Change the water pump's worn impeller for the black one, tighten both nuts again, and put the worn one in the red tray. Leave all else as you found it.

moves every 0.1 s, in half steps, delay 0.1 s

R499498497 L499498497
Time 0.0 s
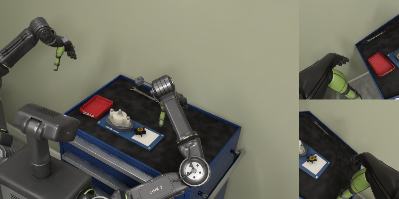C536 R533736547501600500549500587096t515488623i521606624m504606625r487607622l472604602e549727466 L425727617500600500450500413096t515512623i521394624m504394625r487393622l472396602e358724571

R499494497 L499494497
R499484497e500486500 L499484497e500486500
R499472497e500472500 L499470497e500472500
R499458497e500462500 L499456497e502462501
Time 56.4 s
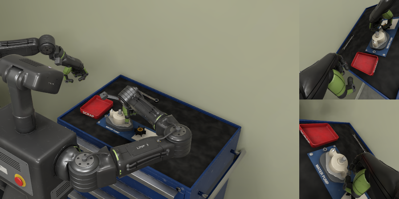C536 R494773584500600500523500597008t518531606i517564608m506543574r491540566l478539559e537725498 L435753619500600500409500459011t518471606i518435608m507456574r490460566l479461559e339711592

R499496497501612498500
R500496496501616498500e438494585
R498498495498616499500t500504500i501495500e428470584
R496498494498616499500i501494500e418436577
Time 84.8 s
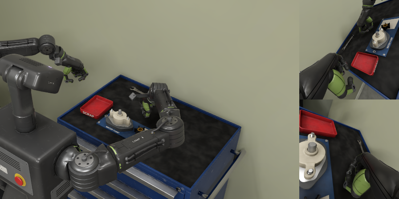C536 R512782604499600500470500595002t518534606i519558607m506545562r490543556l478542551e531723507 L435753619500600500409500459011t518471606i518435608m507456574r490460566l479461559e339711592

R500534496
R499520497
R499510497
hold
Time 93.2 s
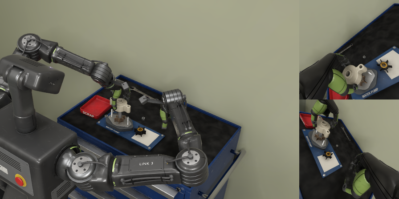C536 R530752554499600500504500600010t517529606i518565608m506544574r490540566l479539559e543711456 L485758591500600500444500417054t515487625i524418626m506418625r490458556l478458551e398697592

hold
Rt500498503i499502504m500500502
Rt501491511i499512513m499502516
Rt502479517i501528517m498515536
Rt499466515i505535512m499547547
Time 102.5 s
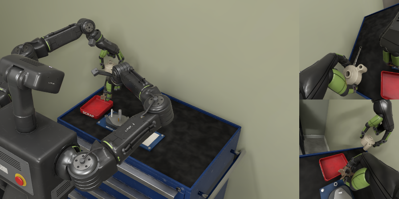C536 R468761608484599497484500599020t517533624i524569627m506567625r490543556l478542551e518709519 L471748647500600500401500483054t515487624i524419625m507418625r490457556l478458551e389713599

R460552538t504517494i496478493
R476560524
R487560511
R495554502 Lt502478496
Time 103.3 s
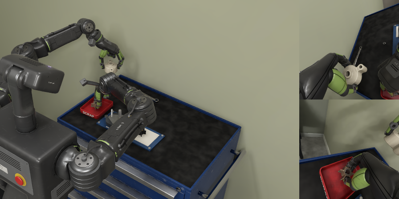C536 R458781619485599498485500599020t516532624i524568627m506568625r490543556l478542551e507721530 L471748647500600500401500483054t515487624i524419625m507418625r490457556l478458551e389713599

hold
Rt503517495m500502501
hold
hold
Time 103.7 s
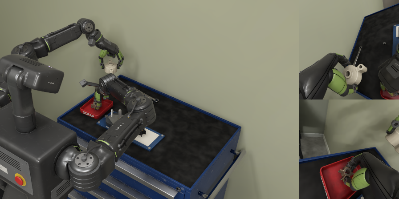C536 R458782619485599498485500599021t516532624i524568627m506568625r490543556l478542551e507721530 L471748647500600500401500483054t515487624i524419625m507418625r490457556l478458551e389713599

R500502496500498500500t502509497i498489497m501500500
Rt501501500i500501500m500499499
Rt501498500i500503500m500502500
Rt501497500i500505500m500504500
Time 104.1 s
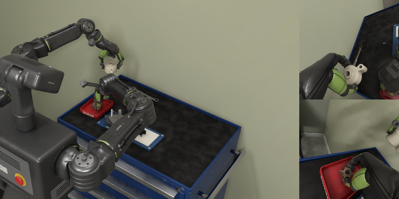C536 R458782619485599498484500599022t515531624i524568627m506568625r490543556l478542551e507722530 L471748647500600500401500483054t515487624i524419625m507418625r490457556l478458551e389713599

Rt501489500i499512499m500512501r500499502l500499501 Lt503478496
Rt500486500i499511498m500516500r500496504l501497503
R499498497500502500500t499489500i499506498m500517500r500499505l500499504e494496504
Ri500500499m500513500r500499503l500499503
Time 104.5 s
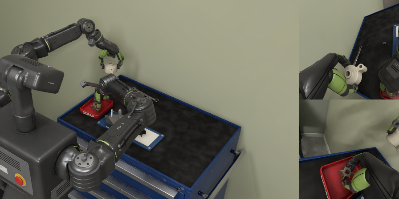C536 R458782619485599498484500599040t516522624i524579626m506576625r490542558l478540552e507722530 L471748647500600500401500483054t516487624i524418625m507418625r490457556l478458551e389713599

R499494497i500498500m500508501r500501505l500501504
R502486496i500498500l501499504
R502470496m500499501l501499504
R500456496i500499500m500491500r500500502 L500496496
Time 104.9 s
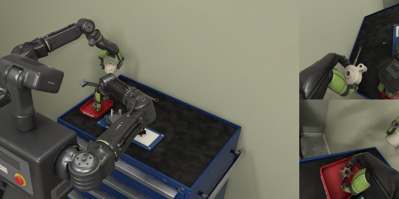C536 R458782619485599498485500599052t515516624i524578625m506589625r490541563l478540557e506720530 L471748647500600500401500483054t517487624i524418625m507418625r490457556l478458551e389713599

R500448496m500489500
R500448496m500491500r500499501 Lt500478496
R500456496r500499501
R500470496
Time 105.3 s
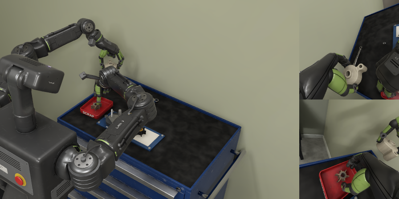C536 R458772619485599498485500599047t515516624i524578625m506579625r490541565l479539559e507716529 L471748647500600500401500483054t517487624i524418625m507418625r490457556l478458551e389713599

R499484497
hold
hold
hold
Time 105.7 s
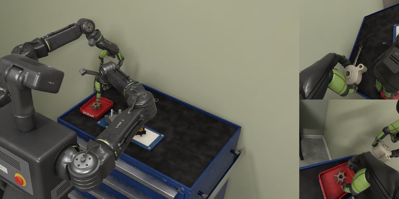C536 R458768619485599498485500599046t515516624i524577625m506578625r490540566l479539559e507714529 L471748647500600500401500483054t516487624i524418625m507418625r490457556l478458551e389713599

Rt500499500i500501500m500499500
Rt500493501i498508501m499489495
Rt500483501i495519501m499474479
Rt500476500i494521500m500468460
Rt501478498i494520497m500479461
Rm501492474
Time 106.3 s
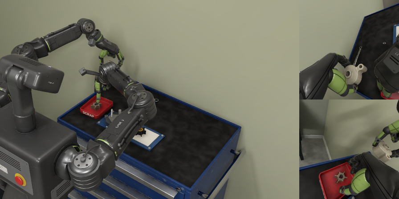C536 R458768619485599498485500599057t515501625i519595627m505552605r490540566l479539559e507714529 L471748647500600500401500483054t516487624i524418625m507418625r490457556l478458551e389713599

Rm501499486
hold
Rt499499500
R504494493500504500500t499515501i499489501
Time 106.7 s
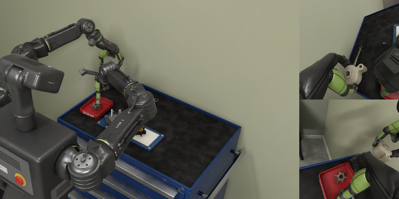C536 R458768619485599498485500599072t516488623i516606624m506544576r490540566l479539559e507714529 L471748647500600500401500483054t516487624i524418625m507418625r490457556l478458551e389713599

R511490488501508498500t499516501m500500499e506486492
R524484476502518496500t500514501i499486500e513468484
R538476466502530496500i500486490e520456474
R548470455500540496500i501486484e522448466
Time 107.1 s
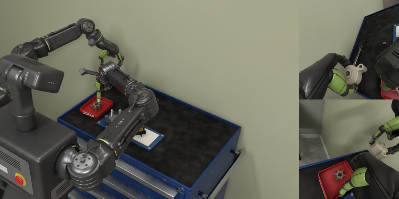C536 R460766617486599499492500600052t515502625i515594625m506544574r490540566l479539559e509710527 L471748648500600500401500483054t516487624i524418625m507418625r490457556l478458551e389713599

R556468448498548495500t500499497i501489484e518446464
R558474444498554495500t500504494i501491491e513450466
R558484444498558495500t501510487i501496497e507454470
R556492443498560495500t501511483i501496499e501462476
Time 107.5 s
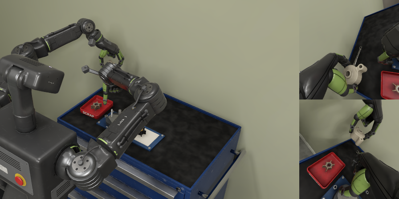C536 R472761607490599503527499596041t515505623i516577608m506544574r490540566l479539559e513698518 L471748647500600500401500483054t516487624i524418625m507418625r490457556l478458551e389713599

R556496443497562496500t500510487i500498500e498470481
R556498443497562496500t500506496i500499500
R556500443496562495500t499504501i501493498m500500499r500500499l500500499
R556502443495562497500t500503499i500499500m500499500r500500501l500500501
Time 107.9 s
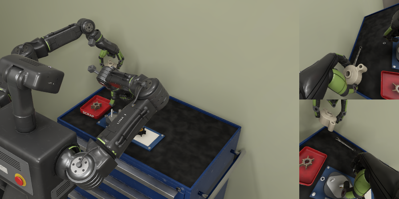C536 R485760596495600506567499575026t516518608i517573607m506544574r490540566l479539559e514690513 L471748647500600500401500483054t516487624i524418625m507418625r490457556l478458551e389713599

R554502442496562500500t501505497i501495499m500500499r500500499l500501500e496490495
R552508446496556498500t501512494i501491497m500500497r500500497l501501498
R550518451496546498500t501500499i500502501m500500501r499500500l501500500
R543532459496532500500m500500501r500500501l500500501
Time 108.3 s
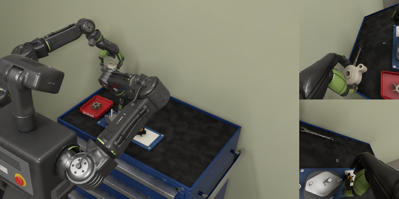C536 R497761584498600505593500538016t517524606i517567606m506544573r490540565l479539559e514687510 L471748647500600500401500483054t516487624i524418625m507418625r490457556l478458551e389713599

R537544467496518500500t500494502
R531544475498508499500
R520534483
R510520489
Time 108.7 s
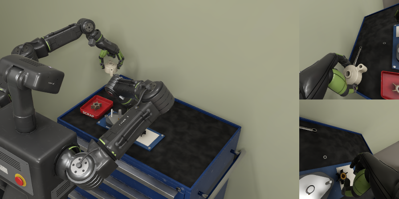C536 R506770577499600503598500522021t517522606i517572608m506544574r490540566l478539560e518691509 L471748647500600500401500483054t516487624i524418625m507418625r490457556l478458551e389713599

R504508493e498502504
hold
hold
hold
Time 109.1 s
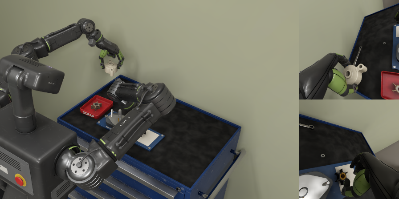C536 R508773576499600503598500522021t517521607i517572608m506544574r490540566l478539560e519692509 L471748647500600500401500483054t516487624i524418625m507418625r490457556l478458551e389713599

R500502500
R498508499
R496518498
R496526498500498500500
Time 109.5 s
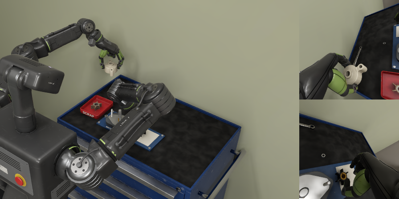C536 R507774577499600503598500522021t517521607i517572608m506544574r490540566l478539560e519693510 L471748647500600500401500483054t516487624i524418625m507418625r490457556l478458551e389713599

R497530501
R497530501t500501500
R498528499
R499520497
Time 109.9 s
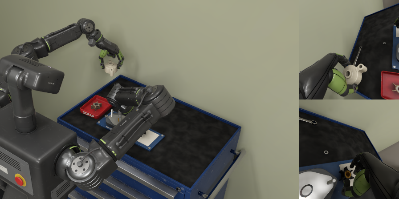C536 R507781577499600503597500523021t517521607i517572608m506544574r490540566l478539560e519696512 L471748647500600500401500483054t516487624i524418625m507418625r490457556l478458551e389713599

R500514496 Lt500478496m499512497
R500506496t500505500i500495500
R499502497500498500500
Ri500495500
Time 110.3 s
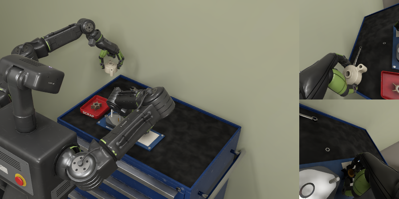C536 R507784577499600503597500523019t517523607i517571608m506544574r490540566l478539560e519699513 L471748647500600500401500483054t515487624i524418625m506418625r490457556l478458551e389713599

Ri501495500
Rt500500499i500497499
Rt501506497i502491496m500500497r500500497l501500498
Rt501512495i502488494
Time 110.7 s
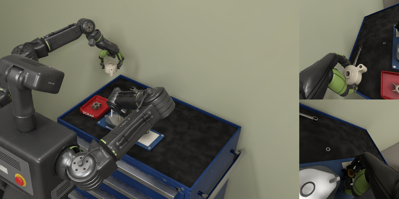C536 R507785577499600503597500524014t517526607i517566608m506544574r490540566l478539560e519699513 L471748647500600500401500483054t515487624i523419625m506418625r490457556l478458551e389713599

Rm500500497r500500497l501500497
Ri502489496m500500497r500500497l501500497
R499496497t501511496m500500497r500500497
R499492497m500500497r500500497l500500498
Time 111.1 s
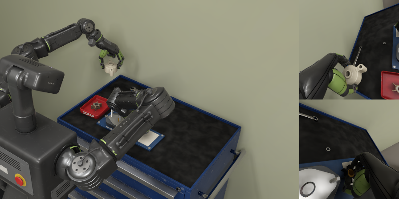C536 R507785577499600503597500524012t517527606i518565608m506544570r490540562l479539556e519699513 L471748647500600500401500483054t515487624i523419625m506418625r490457556l478458551e389713599

R499486497500498500500m500500497r500500497l500500498
R499476497500488500500
R498466499500474500500m500500497r500501497l500501498e507476477
R495454502502456501500e514470464
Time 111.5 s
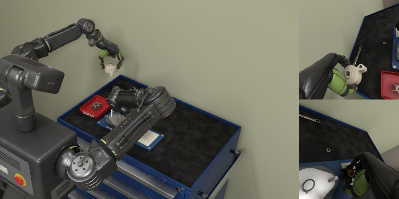C536 R506781577499600503595500530012t517527607i518565608m506544566r490540559l479540554e520697512 L471748647500600500401500483054t515487624i523419625m506418625r490457556l478458551e389713599

R491446504502442501500
R490446506500430500500i501488494m500501498r499501499l500501498
R487452507500424500500
R485462508499420502500e530500446
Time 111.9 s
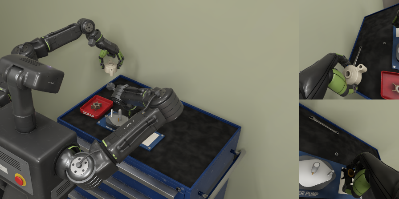C536 R504770579498600502572500570012t517527607i517565608m506544564r490541557l478541552e524691502 L471748647500600500401500483054t515487624i523419625m506418625r490457556l478458551e389713599

R484472510499420502500t501512495i502487494r500502499l500501499e526508457
R481484511502420501500t501514494i503485492e524520470
R478492511502420501500t502517492i504483490
R479496510500422500500t502519491i504481489
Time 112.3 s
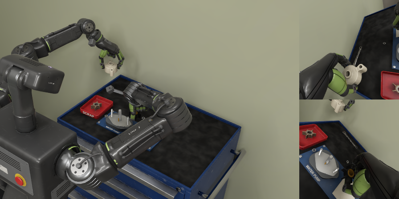C536 R500765581497600501519500598013t517527607i517565608m506545563r490543556l478542551e531693492 L471748647500600500401500483054t515487624i523419625m506418625r490457556l478458551e389713599

R478496511500426500500t503523488i504478486e525562504
R477496510500424500500i502477485e527588514
R478496509499422502500e516586526
R479496510499418502500i505477486
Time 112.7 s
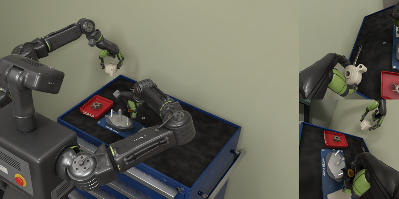C536 R496765584497600499463500593013t518527607i517565608m506545563r490543556l478542551e536706492 L471748647500600500401500483054t515487624i523419625m506418625r490457556l478458551e389713599

R477494510502418501500
R474494511502418501500
R474494511502418501500
R476496512500424500500e450518575
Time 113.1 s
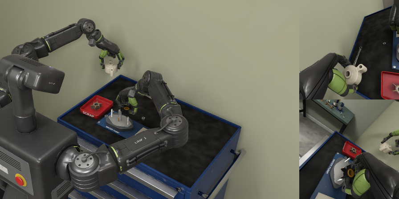C536 R491764587498600497416500555013t518527607i517565608m506545563r490543556l478542551e533718503 L471748647500600500401500483054t515487624i523419625m506418625r490457556l478458551e389713599

R476496512501432498500e445510573
R476498512501448498500e447506558
R479500510500464500500i505478486
R486500506500482500500t501521489i504480488
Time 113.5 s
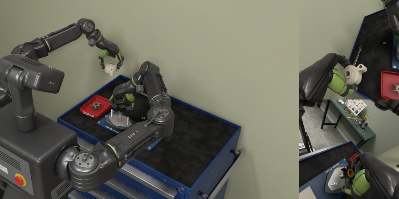C536 R486764590499600497401500513013t518527607i517565608m506545563r490543556l478542551e523721517 L471748648500600500402500483054t515487624i523419625m506418625r490457556l478458551e389713599

R489500503t500516492i503484491m500501499r500501499
R496500500501500498500t500512495i502488494m500501498l500500499
Rt500510495m500500499
hold
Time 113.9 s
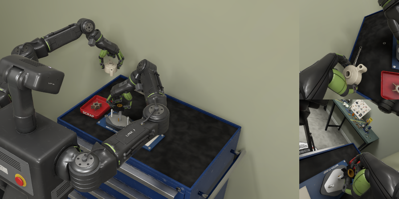C536 R484764591500600497400500508013t517527607i517565608m506546562r490544555l478542550e519722521 L471748647500600500401500483054t515487624i523419625m506418625r490457556l478458551e389713599

hold
R500500496500496500500
R500502496500492500500
R500506496500490500500
R501510494500490500500
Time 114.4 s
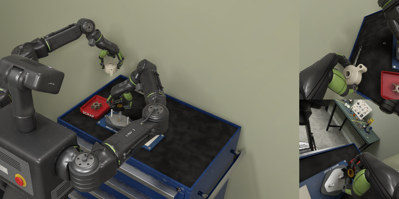C536 R484765591500600497400500505013t517527607i517565608m506545562r490544555l478542550e518722521 L471748647500600500401500483054t515487624i523419625m506418625r490457556l478458551e389713599

R501516494
R500518496500496500500
R498520495t501513495i503486493m500500501r500499501l501500501
R498518495t501515493i503484491
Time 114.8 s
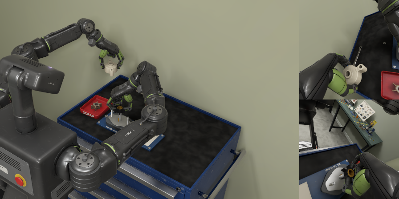C536 R485768591500600497400500500013t517527607i517565608m506545562r490544555l478542550e517724522 L471748647500600500401500483054t515487624i523419625m506418625r490457556l478458551e389713599

R498514495t502518492i504482490
R498510495t502520490i504480488
R499506493t502523488i503478486
Rt505523488i498478485
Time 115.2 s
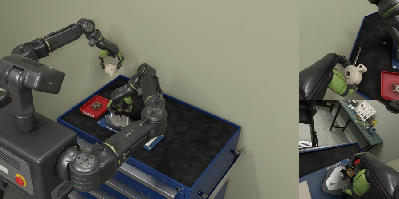C536 R485771592500600497400500499012t515528606i524565608m506545563r490543556l478542551e517725523 L471748648500600500401500483054t515487624i523419625m506418625r490457556l478458551e389713599

Ri502477485
hold
R498500495500502500500
R498500495500514500500
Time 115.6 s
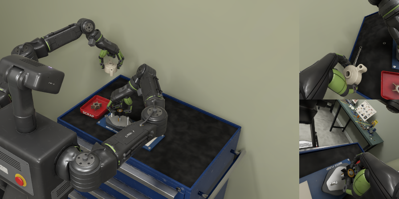C536 R485771591500600497400500499013t516527607i518565608m506545563r490543556l478542551e518726522 L471748648500600500402500483054t515487624i523419625m506418625r490457556l478458551e389713599

R500500496500524500500e517498484
R500498496502520501500
R498498495
hold
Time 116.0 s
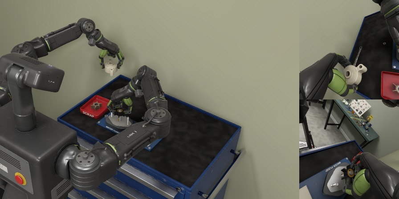C536 R485771591500600497401500511013t516527607i518565608m506545563r490543556l478542551e521725519 L471748647500600500402500483054t515487624i523419625m506418625r490457556l478458551e388712600

hold
Rt503519492i503482490
Rt501507497i501493497
R498500495t500499500i500501500
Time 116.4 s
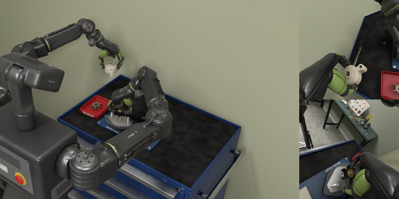C536 R485771591500600498401500512013t516527607i517565608m506545563r490543556l478542551e521725519 L471748647500600500401500483054t515487624i523419625m506418625r490457556l478458551e388713600

Rt499496500i500503500
Rt499495501i500505500
Rt500496500
Rt500499500i500502500
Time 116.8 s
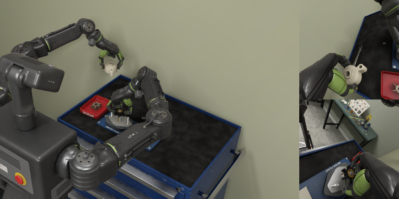C536 R484772591500600498401500512017t516524607i517568608m506545563r490543556l478542551e521725519 L471748647500600500401500483054t515487624i523419625m506418625r490457556l478458551e388712600

R501496498500500500500t501501499i500501500m500499505r500498503l500498504
Rm500499506r500497504l500499503
Rm500500506r500498507l501498506
Rm500500506l500499503
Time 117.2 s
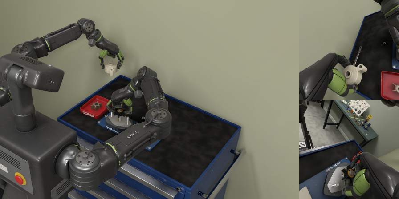C536 R484772591500600497401500512019t516523607i517570608m506544567r490541558l478541553e521725519 L471748647500600500401500483054t515487624i523419625m506418625r490457556l478458551e388713600

R500494496m500500505r500499503l500500503
R500488496m500499504r500500502l500500502
R500482496r500500502
R499480497t501505500i500494500m500500501r500500503l501499503
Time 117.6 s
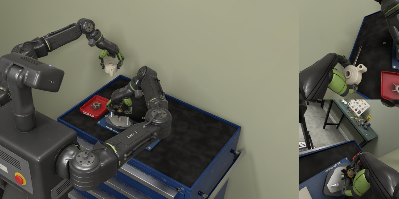C536 R485771591500600498401500512019t517524607i517570608m506544573r490540563l478540557e521725519 L471748647500600500401500483054t515487624i523419625m506418625r490457556l478458551e388713600

R499480497
R499484497
R500492496500508500500i500496500
R500496496497520501500t500501500
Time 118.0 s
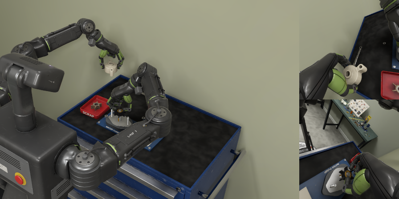C536 R485767591500600498401500512011t517528607i517565608m506544574r490540566l479539560e521723519 L471748647500600500401500483054t515487624i523419625m506418625r490457556l478458551e388713600

R502498496496536500500t500502500
R502498496495552502500t499499500i500499499e527490469
R502498496494566504500t500502499i501497498m500500499r500500499l500500499
R502498496494576504500t500502500i500500499m500500501
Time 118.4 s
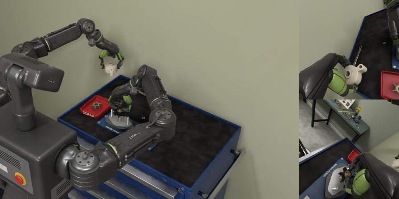C536 R485767591498600494407500537008t517530607i518563608m506544574r490540566l479539560e525722514 L471748647500600500401500483054t515487624i523419625m506418625r490457556l478458551e388712600

R502500496495582504500m500500501e528470458
R502498496495582506500t500501500
R502498496496582507500l500500501
R500498496498578508500e498436479
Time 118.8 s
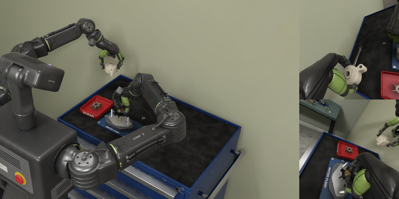C536 R485767591490599493444500583007t517531607i518562607m507544574r490540566l479539559e532715505 L471748647500600500401500483054t515487624i523419625m506418625r490457556l478458551e388712600

R500496496499572506500
R499496497499562506500e479436498
R499496497500546504500
R501498498500530504500
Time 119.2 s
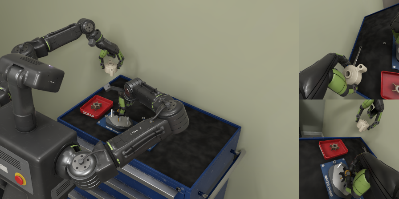C536 R485767591483598499493499600007t517532606i518563607m507544575r490540566l479539560e530701501 L471748647500600500401500483054t515487624i523419625m506418625r490457556l478458551e388713600

R501498498499516502500
hold
hold
hold
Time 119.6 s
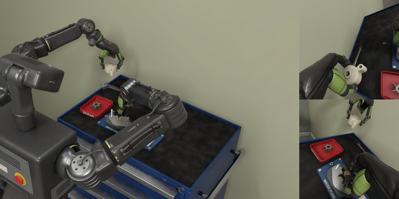C536 R485767591481598502508500600007t517532606i518563607m507544575r490540566l479539560e528697501 L471748647500600500401500483054t515487624i523419625m506418625r490457556l478458551e389713600

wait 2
R497500496
R497504496
R497510496
R497516496
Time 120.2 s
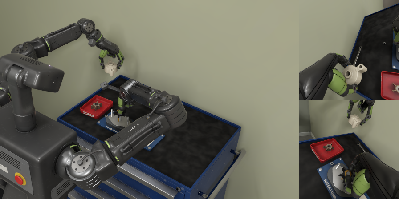C536 R485768591481598501507500600007t517532606i518563607m507544575r490540566l479539560e528698501 L471748647500600500401500483054t515487624i523419625m506418625r490457556l478458551e388713600

R497520496
R498528495i500500501
R498528495t500499501
R497526496
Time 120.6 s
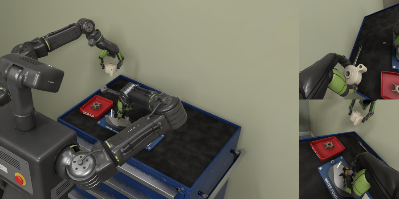C536 R484772591481598502508500600006t517532606i518563607m506544575r490540566l479539560e529700502 L471748647500600500401500483054t515487624i523419625m506418625r490457556l478458551e388713600

R499520497
R500514496
hold
Rt501498501
